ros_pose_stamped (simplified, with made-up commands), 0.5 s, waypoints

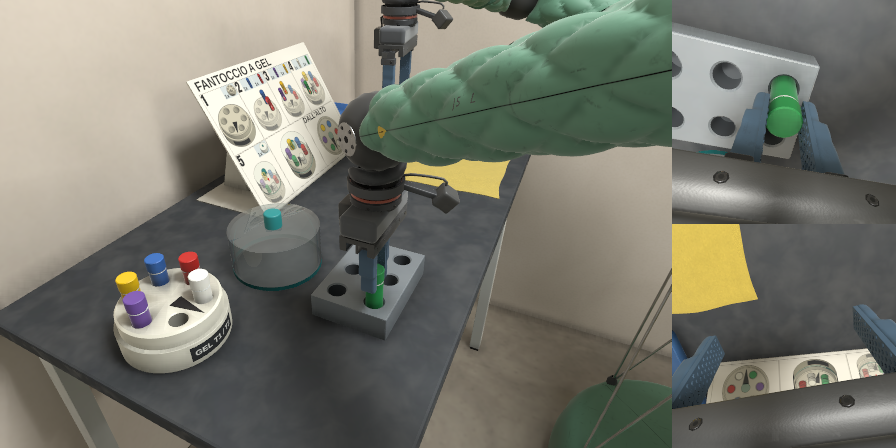R 760 26 228, 0 0 -100, 0 100 0, 110. L 677 433 87, 0 0 -100, 11 99 0, 25. Base. Camera 541 895 474, 32 -78 -53, -93 -37 -3
right_pose: {position: {x: 0.7604, y: 0.0263, z: 0.2283}, orientation: {x: 0.000, y: -1.000, z: 0.001, w: 0.001}}
right_gripper: {position: 0.1100}
left_pose: {position: {x: 0.6771, y: 0.4332, z: 0.0868}, orientation: {x: -0.055, y: -0.998, z: 0.002, w: 0.002}}
left_gripper: {position: 0.0254}
base: {forward: 0.0000, left: 0.0000, turn_left: 0.000}

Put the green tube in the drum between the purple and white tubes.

right_pose: {position: {x: 0.7597, y: 0.0261, z: 0.2288}, orientation: {x: 0.000, y: -1.000, z: 0.001, w: 0.001}}
left_pose: {position: {x: 0.6842, y: 0.4374, z: 0.1874}, orientation: {x: -0.055, y: -0.998, z: 0.001, w: 0.001}}
left_gripper: {position: 0.0215}
